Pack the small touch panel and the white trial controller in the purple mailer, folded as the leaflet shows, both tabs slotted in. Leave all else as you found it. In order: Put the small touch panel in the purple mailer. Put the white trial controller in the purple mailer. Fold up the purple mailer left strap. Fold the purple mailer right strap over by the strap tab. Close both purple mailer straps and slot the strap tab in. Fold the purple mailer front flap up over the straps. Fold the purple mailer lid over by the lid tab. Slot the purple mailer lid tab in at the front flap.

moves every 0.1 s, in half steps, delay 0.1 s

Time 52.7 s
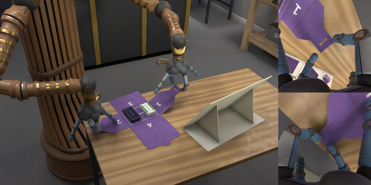C537 R441754507500600500551500414024t500477664i624500674m500521664r379500675e338672492 L553730575505600503449500586066t500543676i645500658m500457676r354500657e534655676

L499480503
hold
hold
L507494506493514503500t500500499m500501499
L513488512485530506500t500495493m500506491
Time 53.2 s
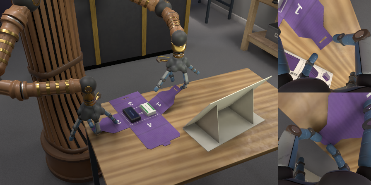C537 R441754507500600500551500414024t500477664i624500674m500521664r379500675e338672492 L553726575505600502450501586067t500543676i646500658m500457676r354500658e535654676

L519486516477544507500t500490488m500512487
L519486516471552509500t500489489m500511490e495506560
L518494514470556511500t500490494m500511495e491510555
L513504512470556511500t500494498m500509499e488518541
L509514507471556509500m500506499
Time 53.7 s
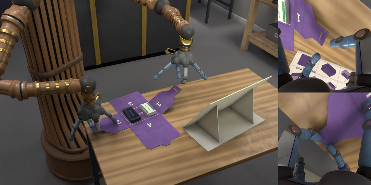C537 R440754507500600500551500414024t500477664i624500674m500521664r379500675e338672492 L558724577492598480492520598039t500530664i646500658m500471663r354500658e534655691

L506518504469556509500t500497499m500504499
L504518505469556509500t500498500m500501499
L504520505471556509500t500499498i499500501m500506497r501500501
L505520502471558509500t500498500i500500499m500501500r500500499
L503522501471558509500t500497498i499500500m500503498r501500500e500510455
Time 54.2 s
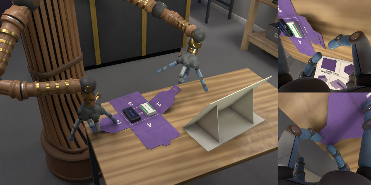C537 R440754507500600500551500414024t500477664i624500674m500521664r379500675e338672492 L559729578467588465539546580029t500526662i645500658m500478662r354500658e530662694

L503522501471556509500t500494498i497500503m500505497r504500503e502502444
L500522500471552509500t500499500i503500497m500501501r497500497e504500432
L489524493478542508500t500497501m500502502
L479526489483530506500t500498502m500501503
L470522483491516504500t500496501
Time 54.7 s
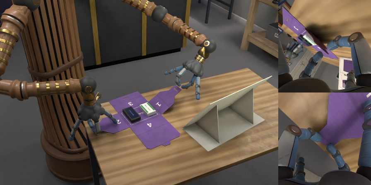C537 R441754507500600500551500414024t500477664i624500674m500521664r379500675e338671492 L557735576443575466562567541022t500522662i644500659m500480662r359500662e530664680

L468518484t500496500m500504500
L479510491t500495500m500505500
L491502499500500500500t500495500m500505500
L499498503t500495500m500505500
Lt500495500m500505500
